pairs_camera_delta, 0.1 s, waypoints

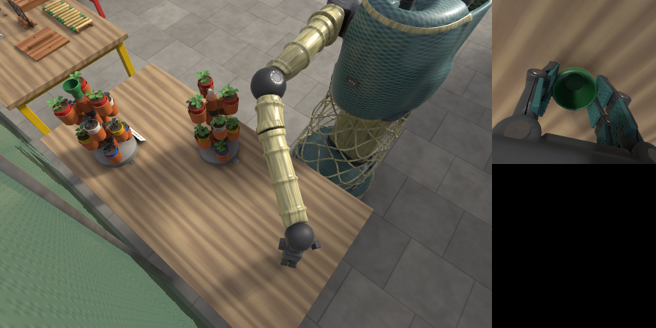R 159 332 1049, 0 51 86, -25 83 -49, 52. Base. Camera 1129, 0 -50 -86

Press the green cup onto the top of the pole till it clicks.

position x=-9 y=-42 z=-31 rotation rx=+0.2 ry=-0.6 rz=+0.7 grip=-10 | base forward=+0 left=+0 turn_left=+0.0
